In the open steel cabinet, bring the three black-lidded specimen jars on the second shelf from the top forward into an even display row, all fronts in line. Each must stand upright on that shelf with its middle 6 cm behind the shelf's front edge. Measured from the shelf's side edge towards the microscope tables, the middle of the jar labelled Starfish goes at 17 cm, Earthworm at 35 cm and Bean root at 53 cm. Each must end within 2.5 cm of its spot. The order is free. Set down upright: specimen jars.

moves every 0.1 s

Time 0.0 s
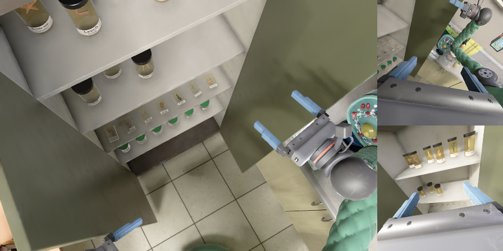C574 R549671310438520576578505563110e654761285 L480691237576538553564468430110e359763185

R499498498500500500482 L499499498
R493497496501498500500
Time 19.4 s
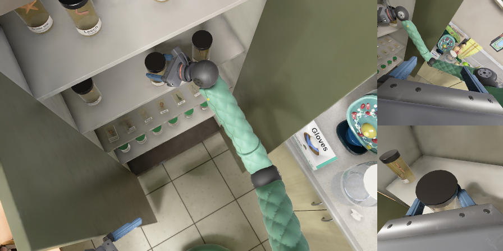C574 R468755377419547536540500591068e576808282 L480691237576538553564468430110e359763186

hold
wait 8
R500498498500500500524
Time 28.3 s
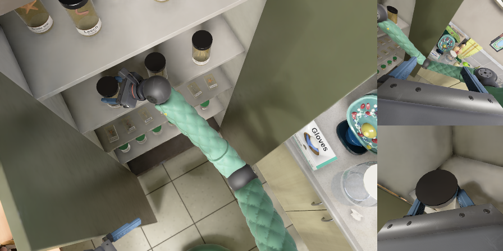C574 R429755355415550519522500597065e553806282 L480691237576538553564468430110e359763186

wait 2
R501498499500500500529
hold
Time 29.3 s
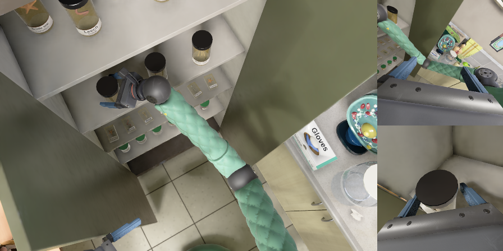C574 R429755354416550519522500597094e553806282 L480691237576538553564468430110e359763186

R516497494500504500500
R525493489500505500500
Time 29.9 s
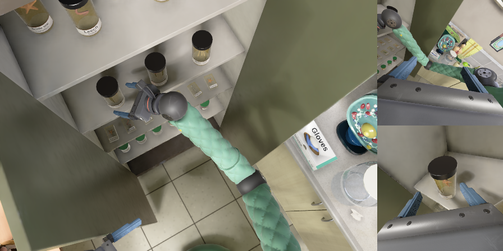C574 R445751344419550531535500594094e563813277 L480691237576538553564468430110e359763186

R527489468500506500500e511511491
R522490473500506500500
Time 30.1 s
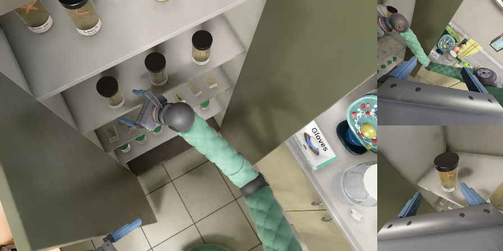C574 R449749338420550533538500592094e565815275 L480691237576538553564468430110e359763186

R518493478500505500500
R512494485
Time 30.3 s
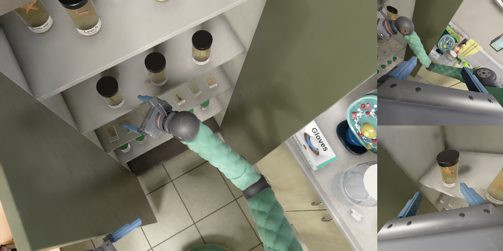C574 R453747333421550537543500590094e567817273 L480691237576538553564468430110e359763186

R508497491499501500500
hold
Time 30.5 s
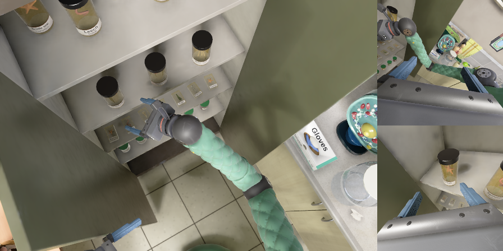C574 R456747330422550538544500590094e568817273 L480691237576538553564468430110e359763186

hold
hold
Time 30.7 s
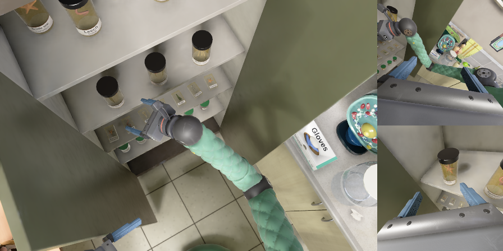C574 R456747330422550538544500590094e568817273 L480691237576538553564468430110e359763186

R501498499
hold
R501497498
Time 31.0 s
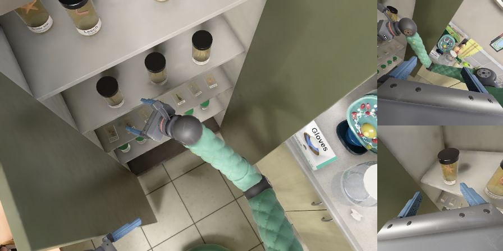C574 R456746330422550538544500590094e568817273 L480691237576538553564468430110e359763186

hold
R501498498
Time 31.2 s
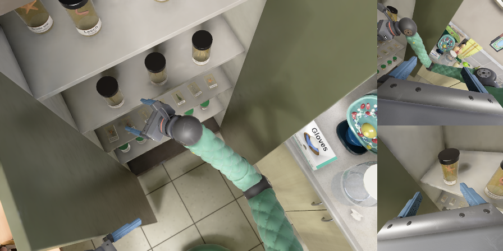C574 R456746330422550538544500590094e568817273 L480691237576538553564468430110e359763186

hold
hold
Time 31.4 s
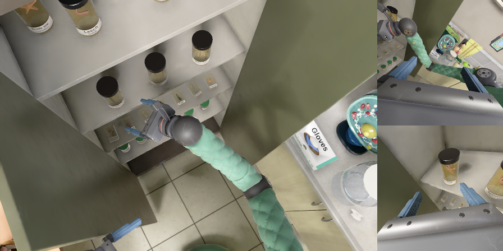C574 R456746330422550538544500590094e568817273 L480691237576538553564468430110e359763186

hold
hold
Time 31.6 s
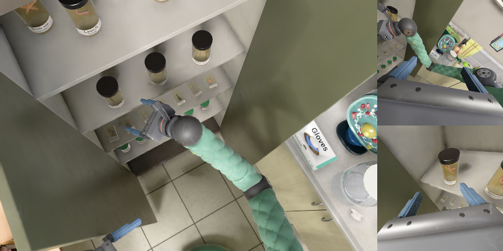C574 R456746330422550538544500590094e568817273 L480691237576538553564468430110e359763186

hold
hold
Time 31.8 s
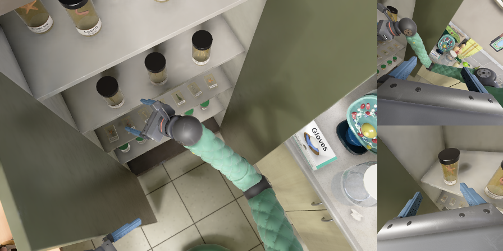C574 R456746330422550538544500590094e568817273 L480691237576538553564468430110e359763186

done
